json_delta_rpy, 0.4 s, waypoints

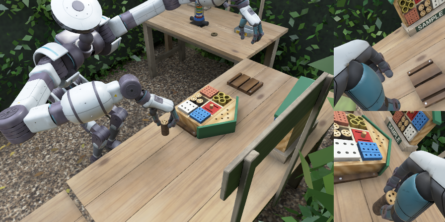R 782 -221 139, 0 0 -100, 89 46 0, 27, tips 21 32 153, 30 79 155, 5 80 154. L 940 471 245, 1 0 -100, -95 30 0, 51, tips 21 -23 153, 30 -94 155, 6 -94 154. Camera 1230 -882 940, -40 62 -68, 87 49 -7

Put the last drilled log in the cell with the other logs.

{"right": {"position": {"x": 16.7, "y": 71.7, "z": 36.9}, "rotation": {"roll": -0.2, "pitch": 0.2, "yaw": -1.3}, "grip": 0.10, "thumb": {"thumb_x": 3.0, "thumb_y": 23.0, "thumb_z": -6.0}, "index": {"index_x": -0.7, "index_y": -16.4, "index_z": -5.2}, "middle": {"middle_x": 0.9, "middle_y": -6.1, "middle_z": -2.0}}, "left": {"position": {"x": -0.1, "y": 0.3, "z": -0.5}, "thumb": {"thumb_x": 0.2, "thumb_y": 0.3, "thumb_z": 0.0}, "index": {"index_x": 0.0, "index_y": -0.1, "index_z": 0.0}, "middle": {"middle_x": 0.0, "middle_y": -0.1, "middle_z": 0.0}}}
